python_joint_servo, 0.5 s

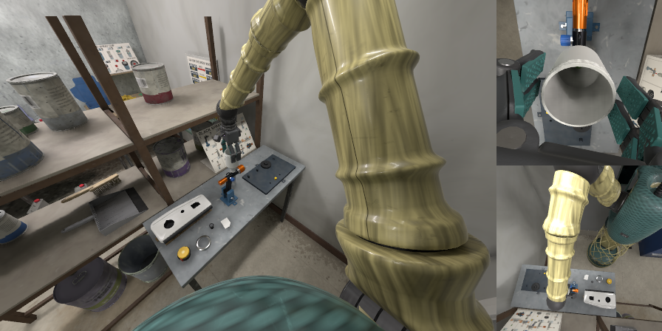R joints 139 5 11 100 -17 -42 96, 767 -159 297, 0 -1 -100, 98 21 0, 82. Torso joints 761. Base. Head -19 42. Camera 130 -27 800, 70 -24 -67, -32 -95 0
arm.servo_j([2.434, 0.080, 0.200, 1.744, -0.297, -0.726, 1.681])
arm.gripper.move(0.082)
torso.move(0.761)
base.move(0.000, 0.000, 0.000)
head.move(-0.330, 0.731)

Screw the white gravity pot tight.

arm.servo_j([2.373, 0.273, 0.394, 1.744, -0.647, -0.822, 0.878])
torso.move(0.762)
